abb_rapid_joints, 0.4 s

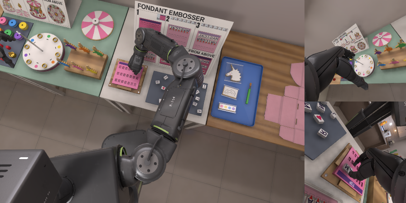R joints 84 40 -112 71 132 -78 -141, 492 -203 51, 12 22 -97, -90 44 -1, 11, tips 12 24 104, 13 56 105, 6 38 53, -8 36 47, -18 35 43. L joints 132 55 -114 116 83 -70 62, 511 205 350, 0 0 -100, -100 0 0, 81, tips 13 10 103, 18 -89 104, 3 -90 105, -11 -90 102, -24 -88 86. Torso joints 782. Base. Camera 140 -239 909, 20 -2 -98, -17 -99 -1
T_ROB_R: MoveAbsJ [83.7,39.5,-111.8,70.9,132.2,-78.2,-140.5], vmax, fine, tool0;
T_ROB_R: g_MoveTo 10.6;
T_ROB_R: Set_thumb [12.3,23.9,104.3];
T_ROB_R: Set_index [12.6,56.3,104.8];
T_ROB_R: Set_middle [5.9,37.8,52.6];
T_ROB_R: Set_ring [-8.1,35.7,47.0];
T_ROB_R: Set_little [-18.3,35.2,42.7];
T_ROB_L: MoveAbsJ [131.8,54.6,-114.5,116.1,83.2,-70.4,62.1], vmax, fine, tool0;
T_ROB_L: g_MoveTo 80.6;
T_ROB_L: Set_thumb [12.6,10.3,103.3];
T_ROB_L: Set_index [17.8,-89.0,104.3];
T_ROB_L: Set_middle [3.3,-89.5,105.2];
T_ROB_L: Set_ring [-10.6,-90.1,102.1];
T_ROB_L: Set_little [-23.7,-87.9,85.7];
Set_torso [782.2];
Set_base [0.0,0.0,0.0];

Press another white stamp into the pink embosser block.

T_ROB_R: MoveAbsJ [90.7,57.1,-116.0,93.6,128.0,-74.4,-126.8], vmax, fine, tool0;
T_ROB_R: g_MoveTo 11.7;
T_ROB_R: Set_thumb [12.3,22.0,104.3];
T_ROB_R: Set_middle [4.9,36.6,60.8];
T_ROB_R: Set_ring [-8.1,33.7,52.0];
T_ROB_R: Set_little [-17.4,32.1,46.9];
T_ROB_L: MoveAbsJ [132.1,54.5,-114.3,115.8,83.6,-70.6,61.8], vmax, fine, tool0;
Set_torso [779.3];
Set_base [0.1,0.1,0.0];
